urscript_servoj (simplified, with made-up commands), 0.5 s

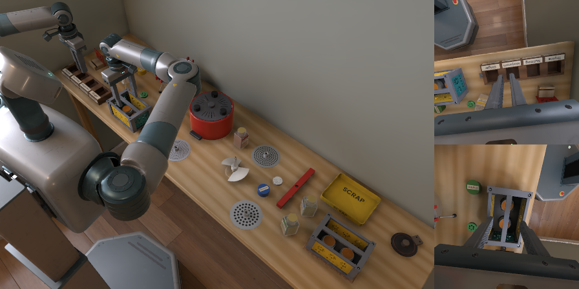R joints 91 -14 -92 79 -89 88 13, 501 234 116, 0 0 -100, -98 18 1, 68. L joints 108 75 -108 107 94 -87 -159, 515 503 145, 0 0 -100, 17 99 0, 16. Torso joints 722. Base. Camera -163 -663 1117, 52 35 -78, 56 -83 0
right: servoj([1.5798, -0.2357, -1.6093, 1.3773, -1.5538, 1.5280, 0.2245])
right: rq_move(120)
left: servoj([1.8813, 1.3153, -1.8932, 1.8735, 1.6330, -1.5212, -2.7686])
left: rq_move(223)
set_torso([0.722])
set_base([0.000, 0.000, 0.0000])

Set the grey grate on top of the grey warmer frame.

right: servoj([1.6922, -0.1647, -1.5047, 1.6766, -1.4455, 1.5999, 0.4506])
right: rq_move(56)
left: servoj([1.8812, 1.3151, -1.8932, 1.8725, 1.6332, -1.5211, -2.7693])
set_base([0.000, 0.000, -0.0004])
